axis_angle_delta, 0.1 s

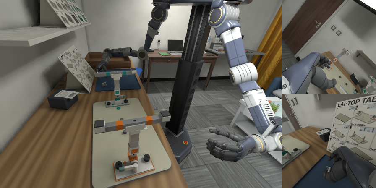R 465 -389 879, 7 68 -73, 99 -11 -1, 22, tips 15 21 124, 16 72 126, 7 44 74, -10 40 66, -21 39 59. L 434 446 933, 33 -94 -7, -94 -33 -6, 51, tips 15 -14 124, 21 -80 126, 4 -80 126, -12 -80 122, -27 -82 109. Base. Camera 866 513 1298, -58 -64 -51, -76 65 5

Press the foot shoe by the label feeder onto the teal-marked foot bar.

right position: 0.0 -0.1 -1.3; rotation: 0.99 -0.15 -0.01 6.4; thumb: 0.1 0.0 0.0; index: 0.0 0.0 0.0; middle: 0.0 0.0 0.0; ring: 0.0 0.0 0.0; little: 0.0 0.0 0.0
left position: 0.0 0.0 0.0; thumb: 0.0 0.0 0.0; index: 0.0 0.0 0.0; middle: 0.0 -0.1 0.0; ring: 0.0 -0.1 0.0; little: 0.0 0.0 0.0
base: 0.0 0.0 0.0
